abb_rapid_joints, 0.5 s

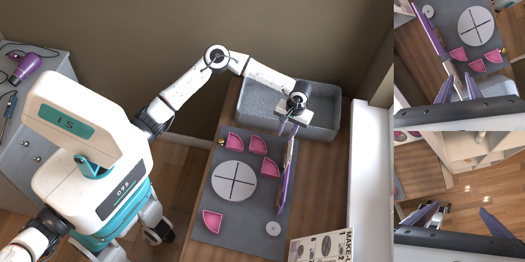R joints -24 130 36 99 -53 89 -150, 419 -335 356, 0 0 -100, 0 -100 0, 128. L joints -29 117 9 73 -60 78 -97, 418 591 221, -1 -1 -100, -100 -8 1, 36. Torso joints 396. Base. Camera 612 -233 1418, -34 44 -83, 81 58 -2
T_ROB_R: MoveAbsJ [-23.9,130.5,36.0,98.7,-53.3,89.3,-150.5], vmax, fine, tool0;
T_ROB_R: g_MoveTo 128.0;
T_ROB_L: MoveAbsJ [-28.6,116.6,9.0,72.9,-60.3,78.0,-97.2], vmax, fine, tool0;
T_ROB_L: g_MoveTo 35.6;
Set_torso [396.4];
Set_base [0.0,0.0,0.0];

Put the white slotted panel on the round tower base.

T_ROB_R: MoveAbsJ [-23.8,130.4,36.0,98.8,-53.3,89.4,-150.5], vmax, fine, tool0;
T_ROB_L: MoveAbsJ [-44.1,120.3,14.1,57.5,-52.4,75.3,-91.8], vmax, fine, tool0;
